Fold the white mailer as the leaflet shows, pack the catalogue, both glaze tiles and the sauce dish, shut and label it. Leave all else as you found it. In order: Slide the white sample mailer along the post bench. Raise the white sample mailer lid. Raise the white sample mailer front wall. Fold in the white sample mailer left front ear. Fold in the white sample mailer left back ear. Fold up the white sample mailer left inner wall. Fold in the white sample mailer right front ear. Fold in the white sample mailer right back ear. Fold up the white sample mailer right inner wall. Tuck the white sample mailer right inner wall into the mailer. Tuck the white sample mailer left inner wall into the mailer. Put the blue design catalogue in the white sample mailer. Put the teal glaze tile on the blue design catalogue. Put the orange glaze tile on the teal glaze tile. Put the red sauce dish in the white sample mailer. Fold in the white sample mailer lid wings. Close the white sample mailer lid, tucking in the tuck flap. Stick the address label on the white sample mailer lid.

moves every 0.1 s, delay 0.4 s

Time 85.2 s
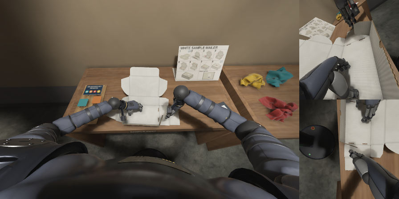C558 R549647308553571454446570547029t556604574i527642599m504653602r482645598l460622587e601600275 L472674332500600502410501457071t515497624i521412625m504410625r488409622l472408608e391604274 E508557

Ri501504495l500502497
R500503504 Li500497500
hold
Ri500503496 Lt499501500i500497500
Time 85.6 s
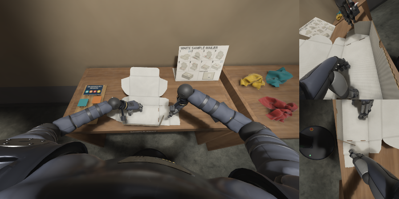C558 R551646308552571452448571548027t556604574i526639602m504653602r482645598l460622587e603599274 L472674332500600501410501457071t515497624i521411626m504409625r488409622l472408608e392605274 E508557

Li500496500
hold
R501502504
R504504518499503499500 Li501495499
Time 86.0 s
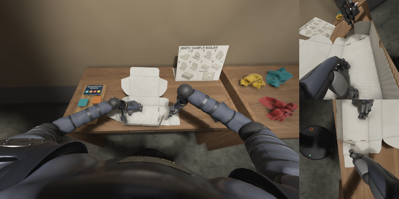C558 R551647308552571452448571548028t556604574i526640601m504653602r482645598l460622587e602599274 L472674332500600501410501457071t515496624i521411626m504409625r488409622l472408608e392604274 E508557

R508507537497507498500
R510509550496510498500 Lt499502500m499488502
R510510553497510498500 Li500501500
R509510553498509498500 Li499503500
R508510553498508497500
R502511551
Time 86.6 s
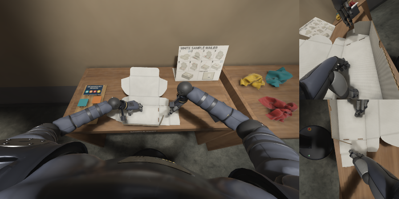C558 R552648315551569448451572549028t556604574i526640601m504653602r482645598l461622587e600599277 L472674332500600501410501457073t515497624i521407625m504409625r488409622l472408608e392605274 E508557

R492512548500500499500
R483509530500494500500
R477506507501489500500
R481505488501487500500 Lm498486502
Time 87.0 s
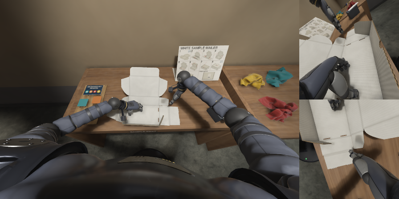C558 R556652335545565438461576552028t556604574i526640601m504653602r482645598l461622587e588595289 L472674332500600501410501457073t515497624i521409625m504410625r488409622l472408608e392605274 E508557

R488504476500487500500i501503496
R486504470499489501500i504504495
R480502472499493500500i505504495e510510489
R471500479499498500500i504504494e497506496 Lm499485502
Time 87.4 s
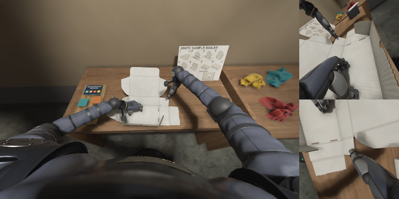C558 R551655346549564441459577549028t556604574i526640601m504653602r482645598l461622587e574591297 L472674331500600501410501457073t515497624i521409625m504410625r488409622l472408608e392605273 E508557

R465499487498502500500i504504494e485505501
R464499497i503503494e477502506
R466499506i503503494
R475499508i505505491
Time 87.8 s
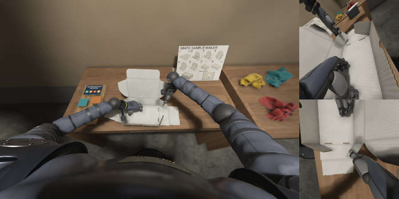C558 R544655336557565450452576543028t556604574i525641600m504653602r482645598l461622587e579596292 L472674332500600502410501457073t515497624i521409625m504410625r488409622l472408608e391605274 E508557

R487500507i500501498
Ri498500500m502503496r500500499 Lm499485501
R501502504m502504496r500500499
R517498500500498500500m503505495r500500499
